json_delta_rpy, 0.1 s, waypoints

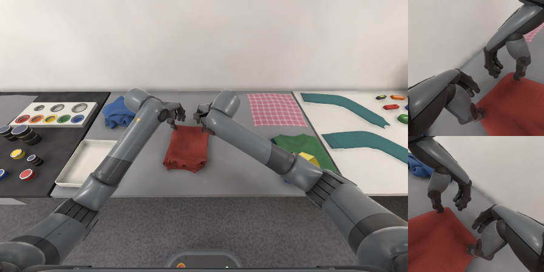R 610 9 830, -1 16 -99, 96 26 4, 36, tips 17 21 124, 26 73 125, 6 73 124, -15 73 121. L 622 111 833, 0 -17 -99, -93 36 -6, 36, tips 17 -20 124, 26 -73 125, 6 -73 125, -15 -74 121. Base. Head 0 50. Camera 127 0 1334, 64 0 -77, 0 -100 0

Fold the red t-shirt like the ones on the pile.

{"right": {"position": {"x": 1.1, "y": 0.0, "z": -6.2}, "rotation": {"roll": -0.7, "pitch": 0.0, "yaw": 0.6}, "thumb": {"thumb_x": 0.2, "thumb_y": -0.1, "thumb_z": -0.2}, "index": {"index_x": 0.2, "index_y": 0.2, "index_z": 0.0}, "middle": {"middle_x": 0.0, "middle_y": -0.7, "middle_z": -0.4}, "ring": {"ring_x": -0.3, "ring_y": -0.1, "ring_z": 0.0}}, "left": {"position": {"x": 0.2, "y": 0.0, "z": -7.2}, "rotation": {"roll": 0.3, "pitch": 0.0, "yaw": 0.0}, "thumb": {"thumb_x": -0.4, "thumb_y": 0.3, "thumb_z": 0.1}, "index": {"index_x": 0.5, "index_y": -0.1, "index_z": 0.1}, "middle": {"middle_x": 0.0, "middle_y": 0.4, "middle_z": -0.3}, "ring": {"ring_x": 0.1, "ring_y": -0.1, "ring_z": 0.0}}, "head": {"pan": 0.7, "tilt": 0.0}}
